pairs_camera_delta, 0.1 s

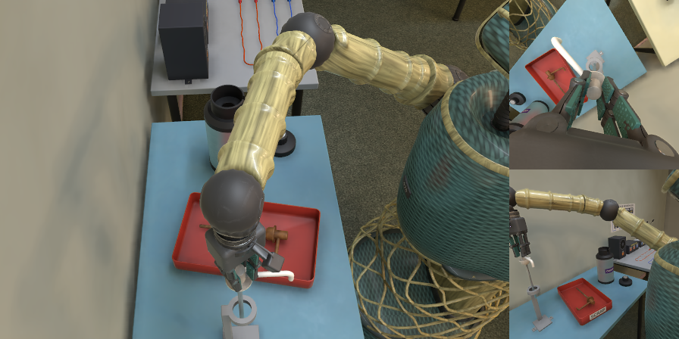R -28 177 828, 1 58 81, -80 49 -34, 22. Camera 1198, 0 -59 -81

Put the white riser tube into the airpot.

position x=+0 y=-33 z=-43 rotation rx=-0.4 ry=+0.0 rz=+1.3 grip=-22
